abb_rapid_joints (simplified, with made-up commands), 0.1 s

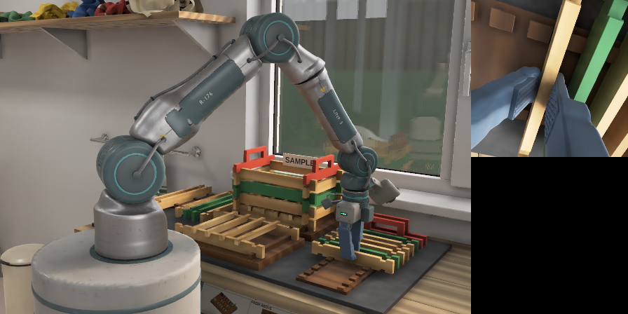R joints 11 44 101 1 35 58, 579 -110 38, 0 1 -100, 94 33 0, 11. Torso joints 200. Base. Camera -356 -987 526, 54 82 -18, 84 -55 1
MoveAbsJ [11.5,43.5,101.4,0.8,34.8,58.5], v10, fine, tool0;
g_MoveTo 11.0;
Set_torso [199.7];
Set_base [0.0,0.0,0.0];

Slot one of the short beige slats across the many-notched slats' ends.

MoveAbsJ [11.4,39.2,101.7,0.7,38.8,57.3], v300, fine, tool0;
g_MoveTo 0.0;
Set_base [0.2,0.1,0.0];
